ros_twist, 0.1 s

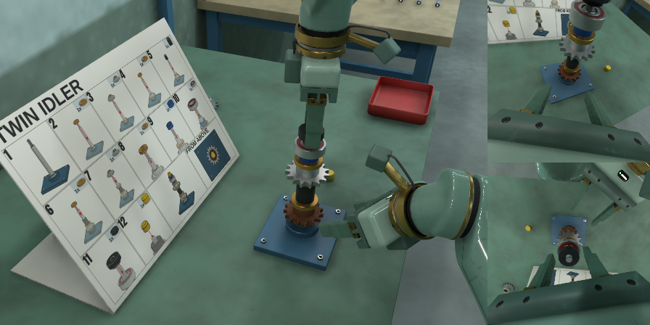R 506 -44 208, 0 0 -100, -3 100 0, 54. L 446 15 91, 54 -54 -65, -71 -70 0, 64. Base. Camera 529 591 610, 10 -80 -60, -99 -12 0

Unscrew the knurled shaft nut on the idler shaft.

right_twist: {linear: {x: 0.000, y: 0.000, z: 0.000}, angular: {x: 0.00, y: -0.01, z: -1.79}}
right_gripper: {position: 0.054}
left_twist: {linear: {x: 0.000, y: 0.000, z: 0.000}, angular: {x: 0.00, y: 0.00, z: 0.00}}
left_gripper: {position: 0.064}
cmd_vel: {linear: {x: 0.000, y: 0.000}, angular: {z: 0.00}}
